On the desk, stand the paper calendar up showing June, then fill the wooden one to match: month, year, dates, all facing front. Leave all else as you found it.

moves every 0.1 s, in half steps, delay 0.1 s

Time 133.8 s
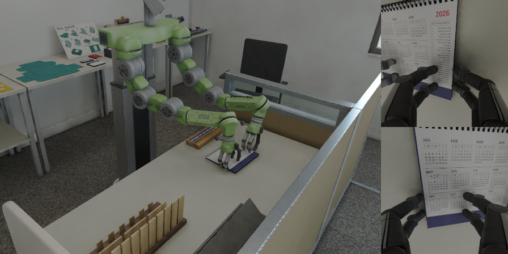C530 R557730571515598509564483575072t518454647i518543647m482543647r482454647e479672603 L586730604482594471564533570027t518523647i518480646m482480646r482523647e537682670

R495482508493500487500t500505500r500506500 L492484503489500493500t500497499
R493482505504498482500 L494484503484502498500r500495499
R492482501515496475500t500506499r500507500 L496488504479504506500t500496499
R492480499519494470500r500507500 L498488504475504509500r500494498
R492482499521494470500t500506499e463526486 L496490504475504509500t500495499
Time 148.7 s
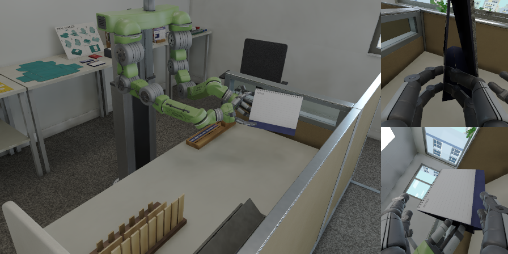C530 R575660583595490530521591464126t518426647i518574647m482574646r482426647e453657611 L586676605585543468469491405000t518505644i518494645m482493645r482503645e499681686

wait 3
Rt500503500r500502500
Rt500515504r500515504
Rt500533507r500521505
Rt500533506r500521505
Rt500537501r500521503
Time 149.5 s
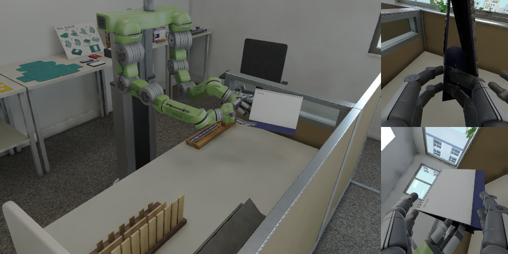C530 R575660583595490530521591463109t518449652i518574647m482574646r482441651e454657611 L586676605585543468469491405000t518505644i518494645m482493645r482503645e499681686

Rt500539493r500521501
Rt500538489r500521500
Rt500535483r500519499
Rt500532476r500515497
Rt500526473r500510497
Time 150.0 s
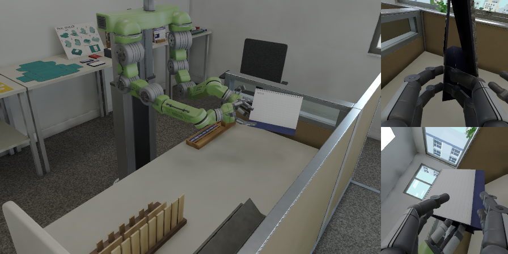C530 R575660583595490530521591463051t518507639i518574647m482574646r482471652e454657611 L586676605585543468469491405000t518505644i518494645m482493645r482503645e499681686

Rt500517474r500507497
Rt500508483r500507497
Rr500505497
Li500536472r500467478
Rt500500498
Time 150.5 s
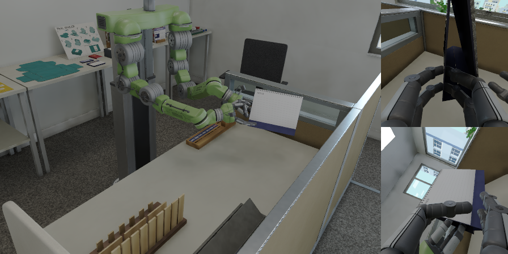C530 R575660583595490530521591463029t518530609i518574647m482574646r482483647e454657611 L586676605585543468469491405000t518505644i518494645m482493645r482503645e499681686

Rt500500497
R500496504t500499495
Rt500499496
R498498502t500499496
Rt500499496
